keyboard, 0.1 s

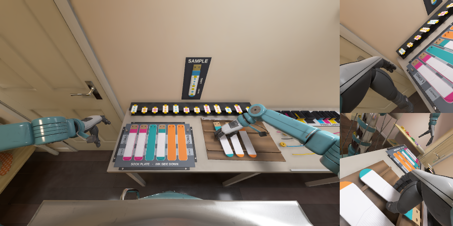R 310 596 315, 0 100 0, -100 1 -8, 40, tips 15 19 124, 21 73 125, 4 74 125. L -311 464 269, 0 100 0, 0 0 -100, 96, tips 15 12 123, 21 -106 124, 4 -106 125. Base. Head 0 50. Camera 627, 0 77 64, 100 0 0

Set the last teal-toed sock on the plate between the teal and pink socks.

R> a5 r9 x15
